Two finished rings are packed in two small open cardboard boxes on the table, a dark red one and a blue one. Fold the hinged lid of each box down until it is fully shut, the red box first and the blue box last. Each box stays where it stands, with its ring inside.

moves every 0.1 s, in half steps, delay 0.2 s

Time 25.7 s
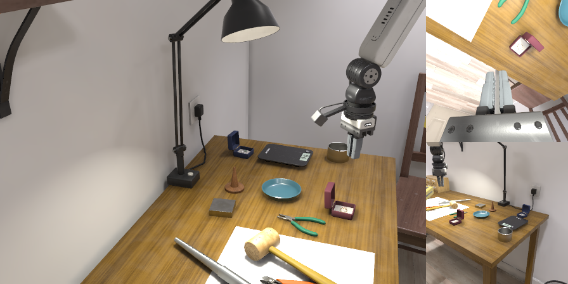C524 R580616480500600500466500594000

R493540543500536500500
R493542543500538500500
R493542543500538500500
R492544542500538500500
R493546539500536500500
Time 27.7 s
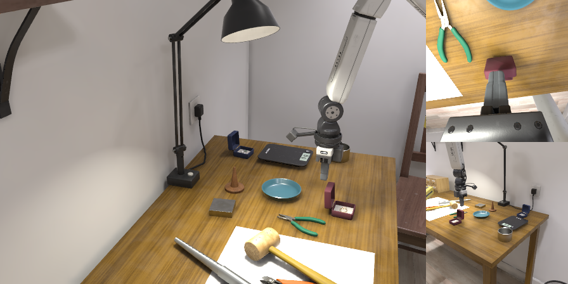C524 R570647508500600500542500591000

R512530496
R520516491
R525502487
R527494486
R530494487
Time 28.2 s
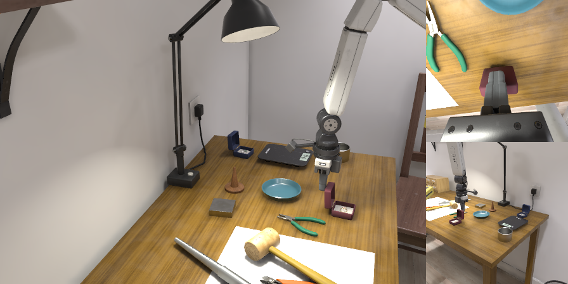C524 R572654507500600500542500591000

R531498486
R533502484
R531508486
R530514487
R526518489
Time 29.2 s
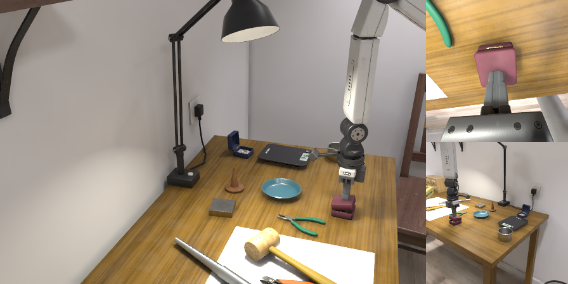C524 R586659500500600500542500591000

hold
hold
R500500500500500500500
R500498500
R500486500
R498470504
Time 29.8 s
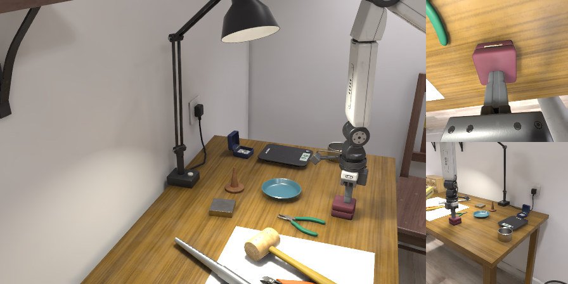C524 R587660500500600500542500591000

R490450514
R481436525
R469436546
R455444565
R444458577501500502500
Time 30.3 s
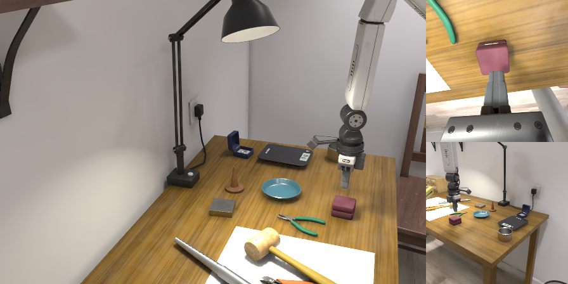C524 R583647506500600500542500591000

R440472583503502505500
R439482588505502507500
R439488588506502508500
R439492588506502508500
R438494586506502508500
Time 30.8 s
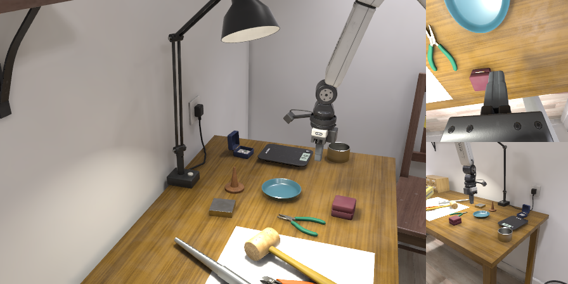C524 R568639528496600503543500590000

R436496588505502507500
R436498588505502507500
R438500589506502508500
R439502588506504508500
R439502588506504508500
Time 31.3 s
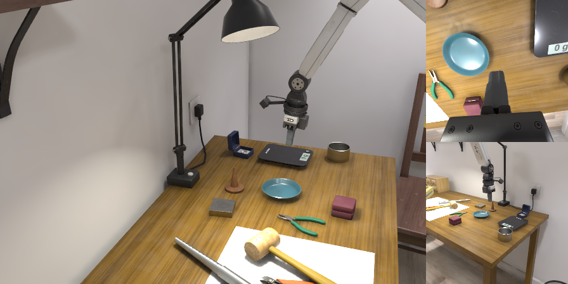C524 R551638552489599507545499589000

R438504586506502508500
R438506586506502508500
R439508588505502507500
R438508586505502507500
R438508586506502508500
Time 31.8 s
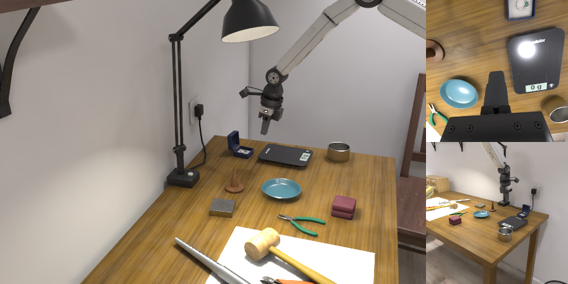C524 R534639575483598512547498588000

R444510580506502508500
R450510571505502507500
R461508553503502505500
R475506534
R487504516502500503500
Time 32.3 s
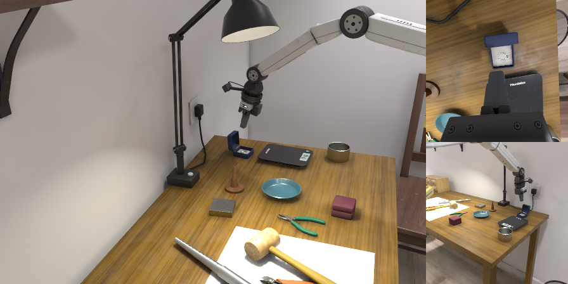C524 R521642595478596516549497587000

hold
hold
R500498500
hold
hold
R486500507502500503500
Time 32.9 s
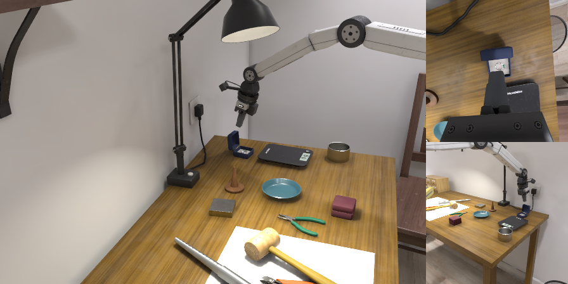C524 R519642597476596517549497587000

R470502516506500508500
R458510524509500513500
R450516530514500520500
R457526525517500525500
R470532516517502525500
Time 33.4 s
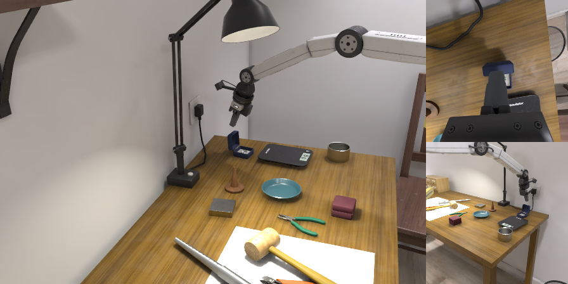C524 R512644601469593521549496587000

R486534507512502518500
R498532501507500510500
R509522496
R520510491498500497500
R527498486493500490500
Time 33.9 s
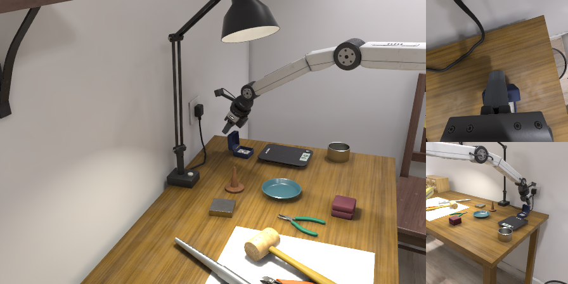C524 R507652604456584531550495586000

R530494484491500487500
R534496482489500484500
R532500480488500482500
R532506480486500480500
R532512480485500479500
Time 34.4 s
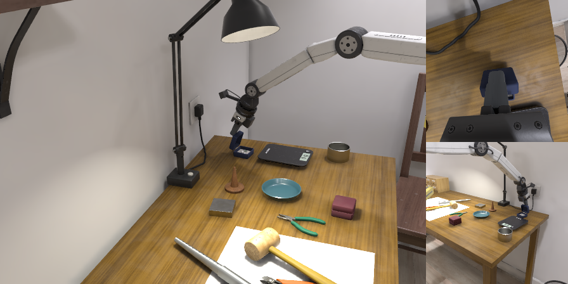C524 R516652599466591524550496587000

R532518483485500479500
R529522485486500480500
R521522488488500482500
R516522491489500484500
R510520493492500488500
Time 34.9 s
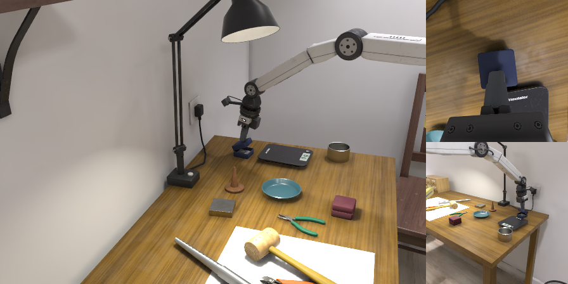C524 R523656595484598512549498587000

R507516495494500492500
R505508497497500495500
hold
R500500500
hold
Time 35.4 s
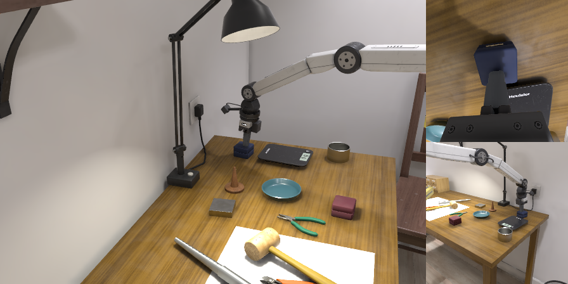C524 R525659594491599507549499587000

hold
R500488500
R502474499500500500540
R505452497500500500540
R512436492500500500540
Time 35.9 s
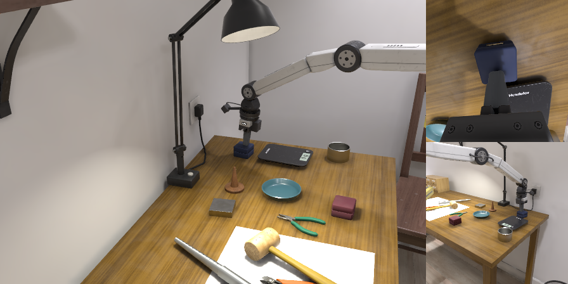C524 R525657594491599507549499587000

R521424485500500500540
R531424478500500500529
R538432474
R541442472
R535460476
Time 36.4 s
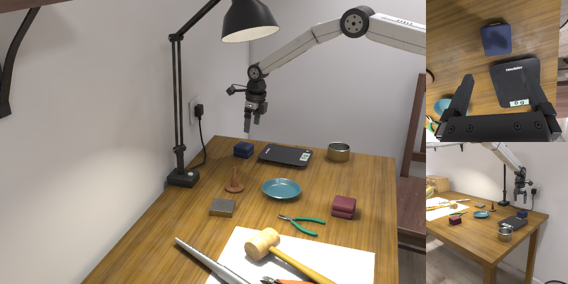C524 R532638589490599507549498587068

R525474483
R515488490
hold
hold
hold
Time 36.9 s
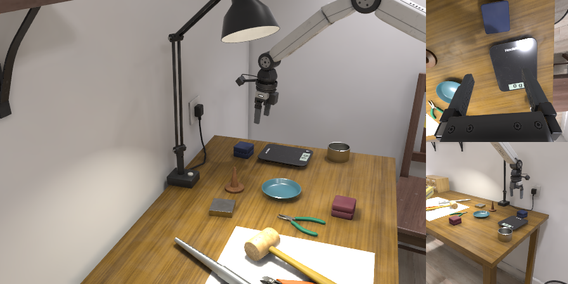C524 R537632585491599507549498587068

hold
hold
hold
hold
hold
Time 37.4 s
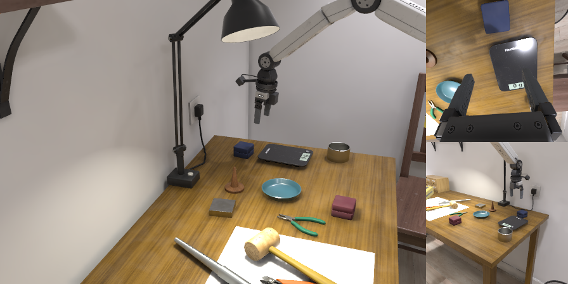C524 R537632585491599507549499587068

hold
hold
hold
hold
hold
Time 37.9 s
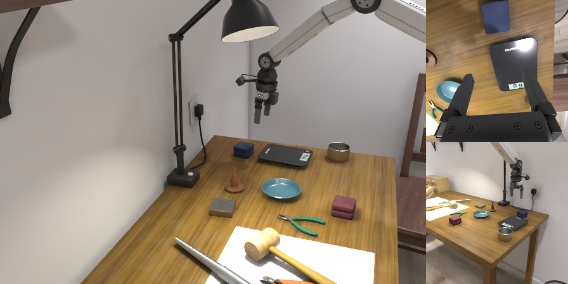C524 R537632585491599507549499587068

done
